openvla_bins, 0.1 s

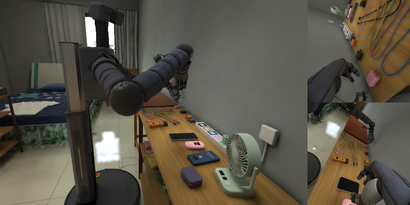R 102 -32 742, -3 96 27, 8 -27 96, 23, tips 15 20 124, 15 73 125, 7 43 74, -10 40 66, -21 39 59. L 213 -10 1419, 47 81 35, -21 -28 94, 27, tips 15 -18 124, 15 -75 125, 7 -44 74, -10 -40 66, -21 -39 59. Base. Camera 442, 3 -96 -28

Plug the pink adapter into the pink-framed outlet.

128 128 128 128 128 128 61 128 128 128 128 128 128 128 128 128 128 128 128 128 128 128 127 137 130 128 130 128 71 128 128 128 128 128 128 128 128 128 128 128 128 128 128 128 128 128 128
